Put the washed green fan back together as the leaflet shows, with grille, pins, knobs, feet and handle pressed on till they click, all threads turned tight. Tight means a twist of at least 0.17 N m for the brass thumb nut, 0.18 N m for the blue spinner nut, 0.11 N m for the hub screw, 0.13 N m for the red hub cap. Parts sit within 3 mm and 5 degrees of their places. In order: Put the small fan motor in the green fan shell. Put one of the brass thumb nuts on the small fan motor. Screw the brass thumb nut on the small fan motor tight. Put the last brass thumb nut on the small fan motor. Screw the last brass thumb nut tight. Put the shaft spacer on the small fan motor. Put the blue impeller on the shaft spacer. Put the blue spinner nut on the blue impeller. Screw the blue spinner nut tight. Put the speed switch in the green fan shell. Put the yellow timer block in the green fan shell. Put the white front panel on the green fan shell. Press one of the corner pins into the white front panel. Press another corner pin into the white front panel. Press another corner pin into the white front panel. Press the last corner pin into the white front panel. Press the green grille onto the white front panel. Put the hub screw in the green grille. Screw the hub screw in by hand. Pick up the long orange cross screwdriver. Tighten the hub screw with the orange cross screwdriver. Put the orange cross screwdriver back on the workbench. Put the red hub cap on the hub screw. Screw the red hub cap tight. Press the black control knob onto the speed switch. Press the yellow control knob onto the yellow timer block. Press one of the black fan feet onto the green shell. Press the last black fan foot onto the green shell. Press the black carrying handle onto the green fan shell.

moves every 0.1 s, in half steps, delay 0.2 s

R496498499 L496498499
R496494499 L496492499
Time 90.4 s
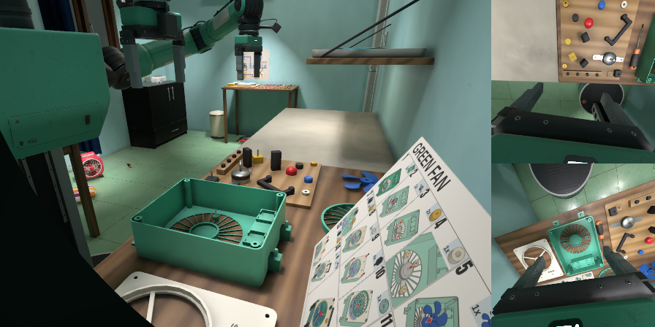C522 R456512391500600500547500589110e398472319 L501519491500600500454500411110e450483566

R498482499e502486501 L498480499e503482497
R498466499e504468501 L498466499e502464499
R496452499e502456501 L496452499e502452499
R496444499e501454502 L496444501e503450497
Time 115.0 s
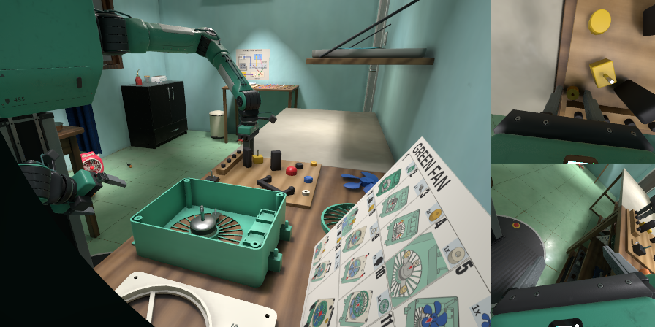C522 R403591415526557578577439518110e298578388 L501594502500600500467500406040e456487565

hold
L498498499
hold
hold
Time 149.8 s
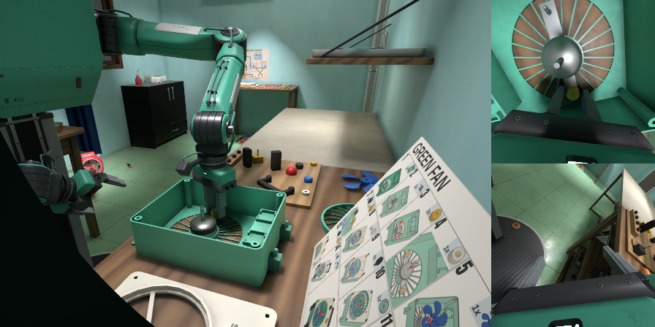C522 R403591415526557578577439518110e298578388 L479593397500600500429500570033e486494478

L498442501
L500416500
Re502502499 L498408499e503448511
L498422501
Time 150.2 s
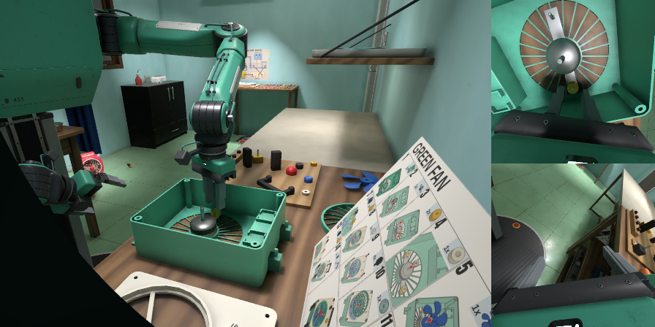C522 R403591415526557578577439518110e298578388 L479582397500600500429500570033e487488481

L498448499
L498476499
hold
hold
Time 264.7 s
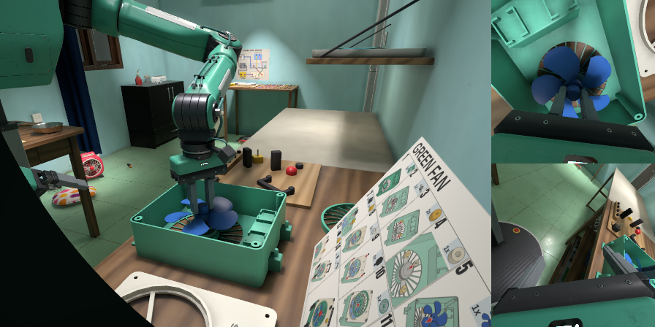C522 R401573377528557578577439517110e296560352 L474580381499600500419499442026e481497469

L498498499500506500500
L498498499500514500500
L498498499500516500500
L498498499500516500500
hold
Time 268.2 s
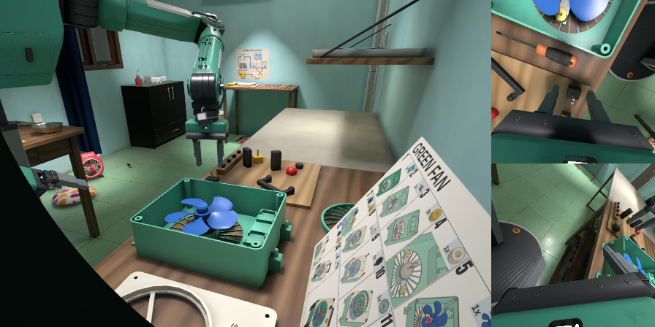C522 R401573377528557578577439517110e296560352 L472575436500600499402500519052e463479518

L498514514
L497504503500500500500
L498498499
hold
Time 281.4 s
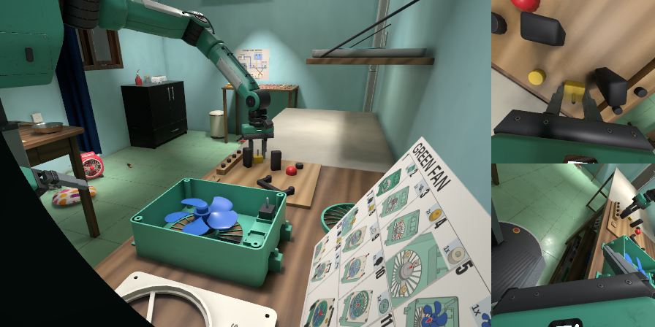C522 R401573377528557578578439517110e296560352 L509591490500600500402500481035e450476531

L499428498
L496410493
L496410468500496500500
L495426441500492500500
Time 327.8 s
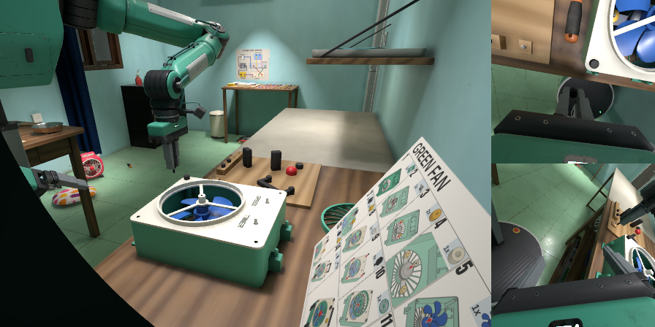C522 R401573377528557578578439517110e296560352 L448571417501600500467500406014e472489502

L488486396e535524391
L488486396e527522391
L490486396498500499500e521516392
L490486396e516510393
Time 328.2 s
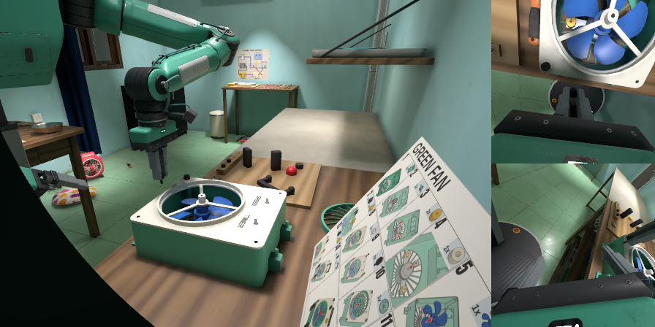C522 R401573377528557578577439517110e296560352 L446568395501600500467500406014e480494478

L490486396
L489492402
L493506426
L495520457
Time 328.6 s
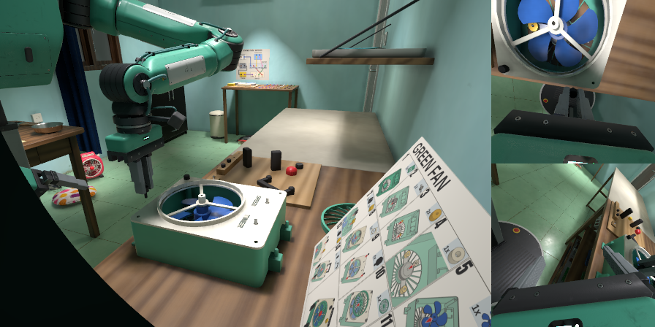C522 R401573377528557578578439517110e296560352 L444566373501600500467500406014e482496456

L496518482
L497508495
hold
hold
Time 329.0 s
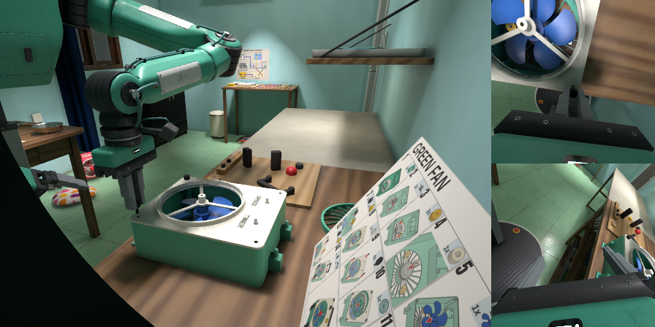C522 R401573377528557578577439517110e296560352 L444569366501600499467500406014e481499450

hold
hold
hold
L499498502
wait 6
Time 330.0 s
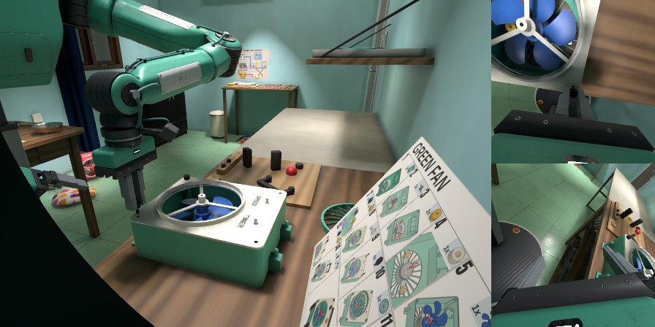C522 R401573377528557578577439517110e296560352 L444569367501600499467500406014e481499450

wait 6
L498500499
L498504499501500502500
L498508501
L498508501
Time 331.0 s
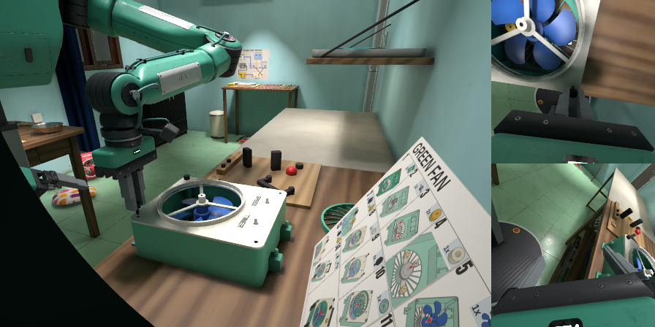C522 R401573377528557578577439517110e296560352 L444570366500600500467500406014e481499450

L498508501
L498508499
L498508499
L500510500
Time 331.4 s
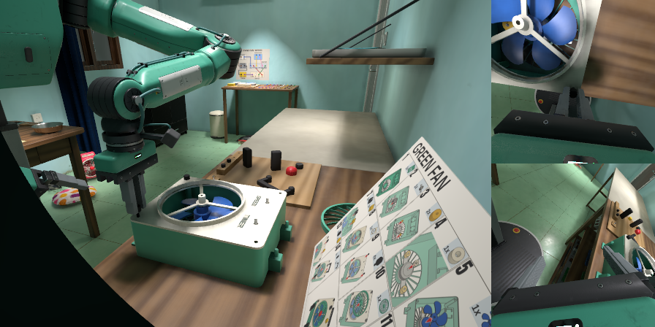C522 R401573377528557578577439517110e296560352 L444572367499600500467500406014e481500450

L500512500
L500514500
L500514500
L500516500
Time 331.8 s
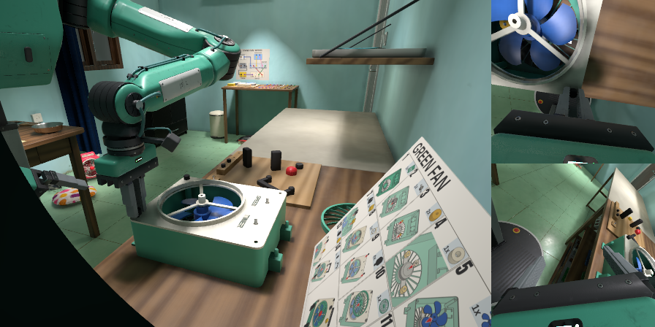C522 R401573377528557578577439517110e296560352 L444574367499600500467500406014e480501450

L500518500
L500518500
L500500500
hold
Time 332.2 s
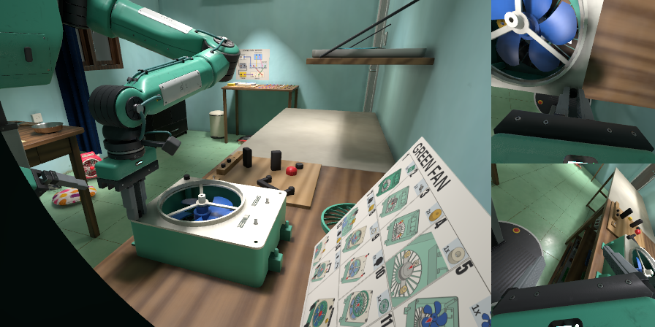C522 R401573377528557578577439517110e296560352 L444575367500600500467500406014e480502450

hold
hold
hold
hold
hold
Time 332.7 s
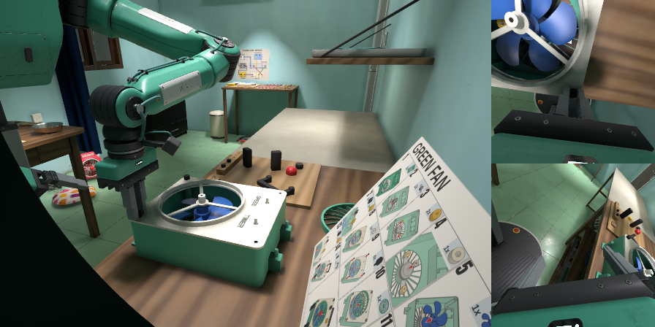C522 R401573377528557578577439517110e296560352 L444575367499600500467500406014e480502450

hold
hold
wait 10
L500500500500500500511
hold
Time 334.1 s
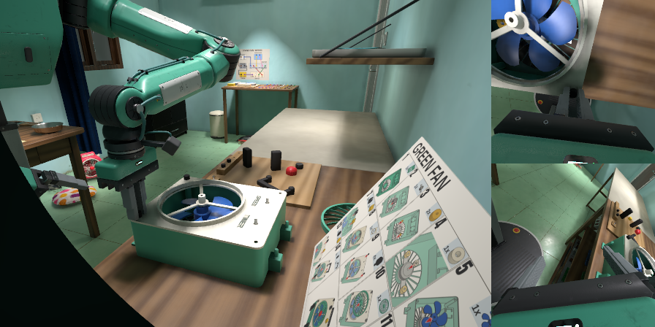C522 R401573377528557578577439517110e296560352 L444575367499600500467500406014e480502450

hold
L498484501
L499466504501500498507
L506454522
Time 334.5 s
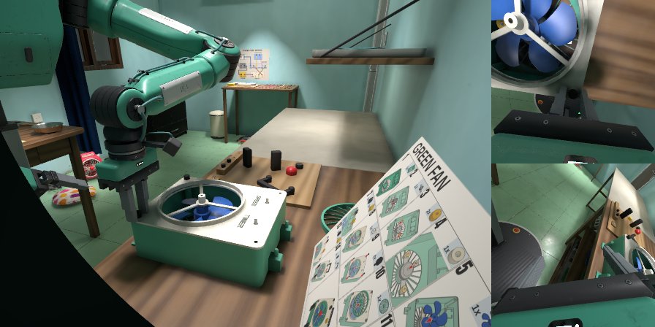C522 R401573377528557578577439517110e296560352 L444574367499600500467500406025e480502450

L517452554
L528466582
L532490598e501472606
L533506602e493474612
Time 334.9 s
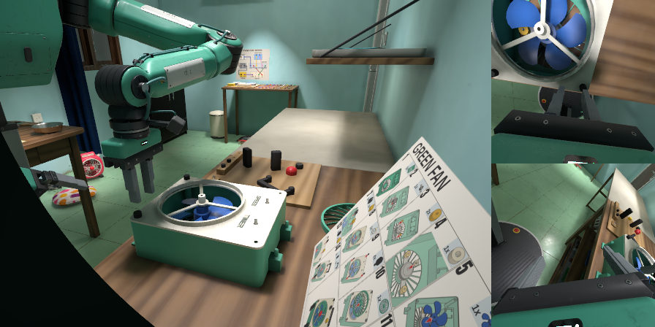C522 R401573377528556578577439517110e296560352 L448565376500600500467500406032e482496461

L535510602500500500500e484476616
L535512602e476476614
L533512602e469476610
L535512602e463472606
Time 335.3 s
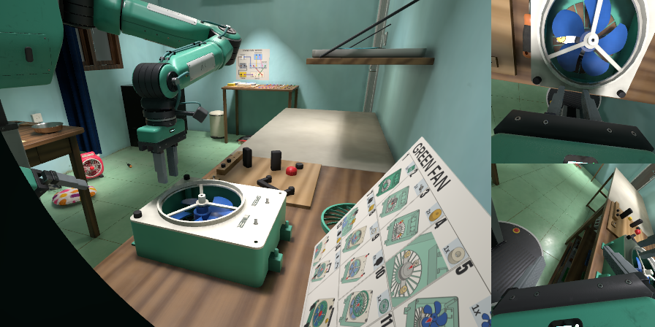C522 R401573377528557578577439517110e296560352 L455567398500600500467500406032e479491485

L535510602
L535510602
L533510602
L533510602
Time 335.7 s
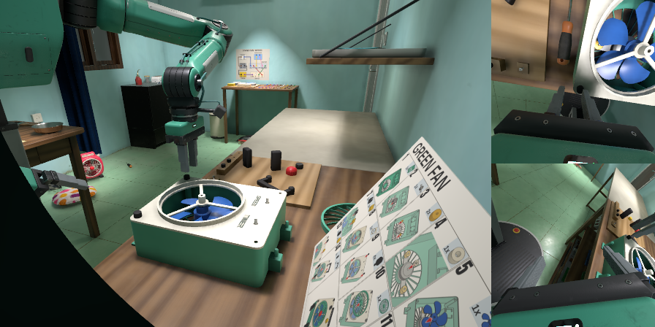C522 R401573377528557578577439517110e296560352 L463570421500600500467500406032e469485508

L533510602
L535510602
L535510600
L535510600
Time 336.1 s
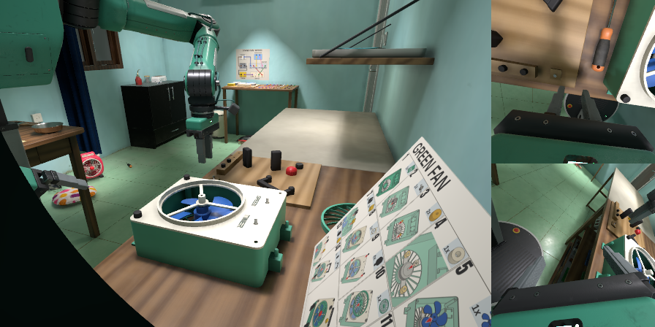C522 R401573377528557578577439517110e296560352 L470573443500600500467500406032e457478525

L533510600501498498500
L533510600
L533514602
L529520584
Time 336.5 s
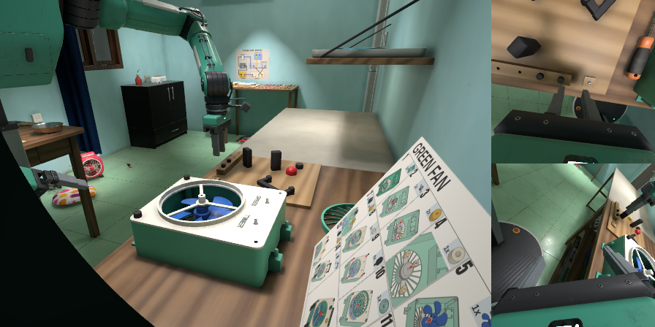C522 R401573377528557578577439517110e296560352 L478575464500600500468500405032e445471536

L518528557
L507526529
L503512511
L499502502
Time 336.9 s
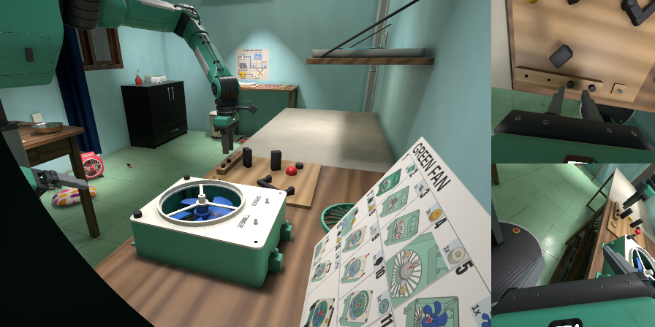C522 R401573377528557578578439517110e296560352 L483581478500600500468500405032e441469539

hold
hold
hold
hold
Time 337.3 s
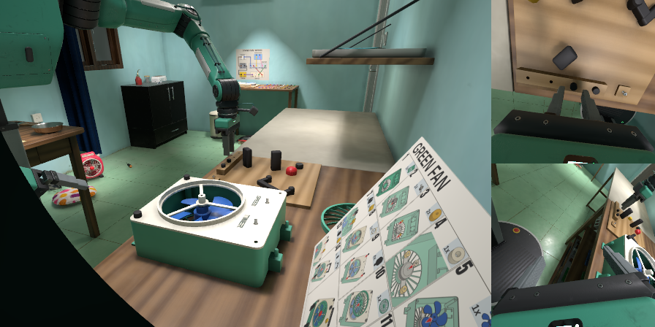C522 R401573377528557578578439517110e296560352 L483581478500600500468500405032e441469539

hold
hold
L497496497
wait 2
L498500499
L498514499
L496528499500502500500
L496534499
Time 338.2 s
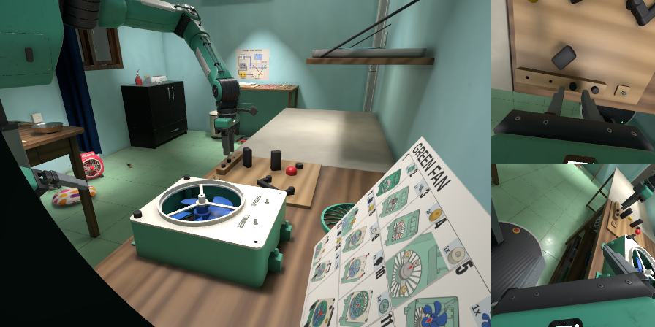C522 R401573377528557578577439517110e296560352 L483582478500600500468500405032e442470538

L498530501
L498518501
hold
hold
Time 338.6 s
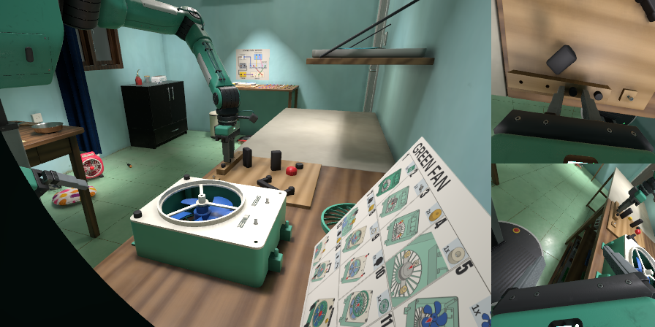C522 R401573377528557578578439517110e296560352 L482589478500600500467500406032e444472536

L498496499500500500468
hold
hold
hold
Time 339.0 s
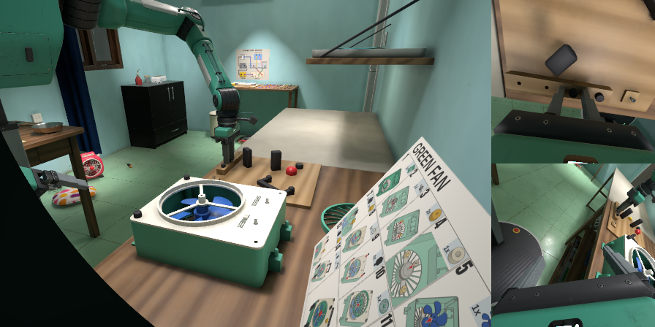C522 R401573377528557578577439517110e296560352 L482589478500600500467500406020e444472536

hold
hold
L498478499
L500458494
L509450467
